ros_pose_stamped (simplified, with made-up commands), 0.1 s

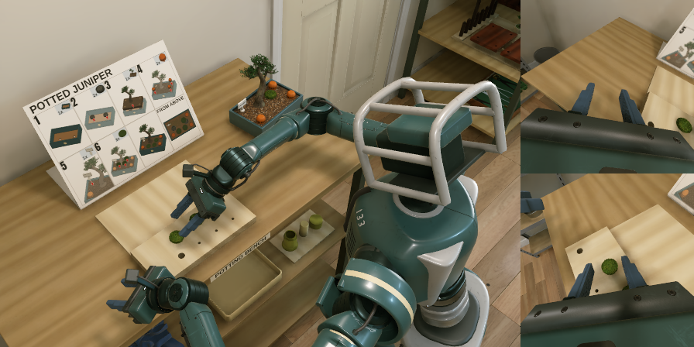R 531 138 898, 45 58 -68, 79 -61 0, 50. L 529 371 925, 84 6 -53, 8 -100 0, 45. Base. Camera -12 762 1957, 31 -60 -74, -89 -46 0
right_pose: {position: {x: 0.5312, y: 0.1378, z: 0.8982}, orientation: {x: -0.823, y: -0.405, z: -0.359, w: 0.174}}
right_gripper: {position: 0.0505}
left_pose: {position: {x: 0.5286, y: 0.3715, z: 0.9253}, orientation: {x: -0.875, y: -0.035, z: -0.482, w: 0.018}}
left_gripper: {position: 0.0454}
base: {forward: 0.0000, left: 0.0000, turn_left: 0.000}

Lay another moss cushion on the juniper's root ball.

right_pose: {position: {x: 0.5327, y: 0.1404, z: 0.8957}, orientation: {x: -0.823, y: -0.405, z: -0.358, w: 0.174}}
left_pose: {position: {x: 0.5287, y: 0.3712, z: 0.9253}, orientation: {x: -0.875, y: -0.035, z: -0.482, w: 0.018}}
base: {forward: 0.0000, left: -0.0002, turn_left: 0.000}
